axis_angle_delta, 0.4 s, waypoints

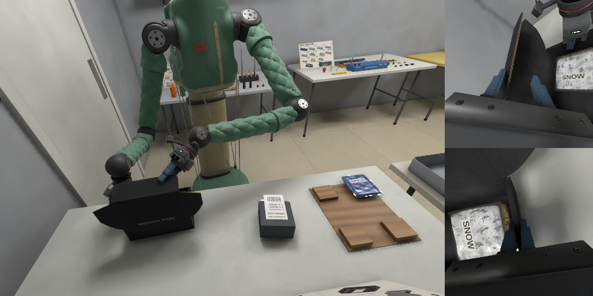R 662 -507 56, 42 -5 -91, -11 -99 0, 9. L 706 -334 227, 53 -77 -35, -49 6 -87, 50. Base. Camera 1259 -243 709, -79 19 -58, 28 96 -8

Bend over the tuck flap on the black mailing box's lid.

right position: 0.0 0.0 0.0; rotation: 0.46 -0.80 0.40 0.2; gripper: 0.0
left position: 0.0 0.1 0.0; gripper: 5.0
base: 0.0 0.0 0.0
